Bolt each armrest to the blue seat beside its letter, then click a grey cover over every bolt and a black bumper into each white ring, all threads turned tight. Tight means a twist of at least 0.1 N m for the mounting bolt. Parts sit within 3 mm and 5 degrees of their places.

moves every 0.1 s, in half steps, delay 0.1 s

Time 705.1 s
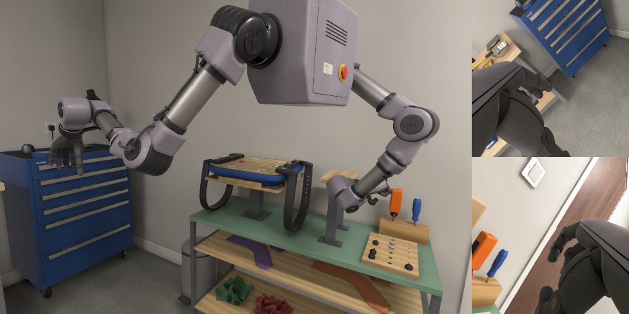C509 R644581487566571523571430512020t515522608i523571609m505543574r489540566l473537559e624503430 L365546462500600500572500431096t515512623i526395624m505394625r484394622l460398603e447523404

R540588475496510533500
R543582482494512536500
R544570491494514536500
R541560499494516536500
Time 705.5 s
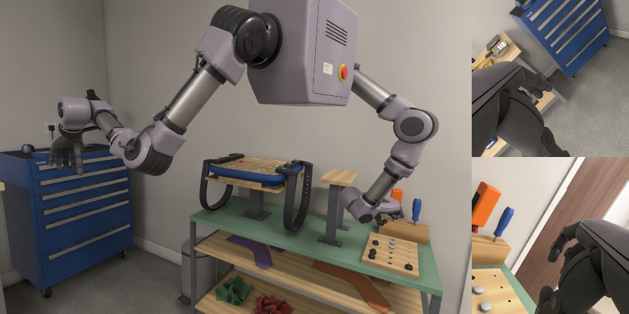C509 R652600481549586517586450508020t515522608i523571609m505543574r489540566l473537559e628504435 L365547462500600500572500431096t515512623i526395624m505394625r484394622l460398603e447523404

R536554507495516535500
R533552515495518535500
R529548526496520533500
R527546536494522532500
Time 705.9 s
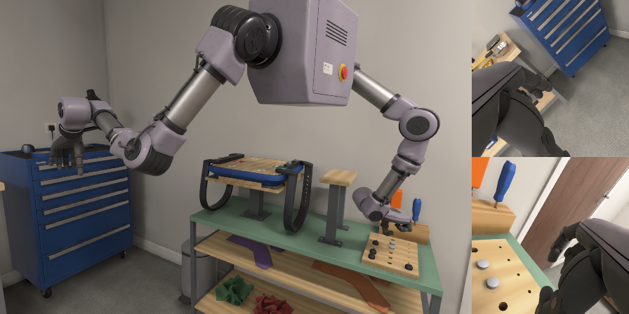C509 R659612483527596510596473497020t515522608i523571609m505543574r489540566l473537559e636503444 L365547462500600500572500431096t515512623i526395624m505394625r484394622l460398603e447523404

R521540547493524529500
R513534554494526526500
R505532560493528523500
R498536559491526522500
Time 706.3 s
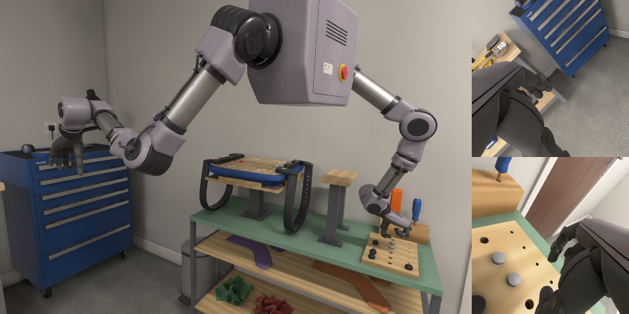C509 R662620493508600503598493480020t515522608i523571609m505543574r489540566l473537559e643505459 L365547462500600500572500431096t515512623i526395624m505394625r484394622l460398603e447523404

R497540540494518515500
R497542518
R497528501
hold
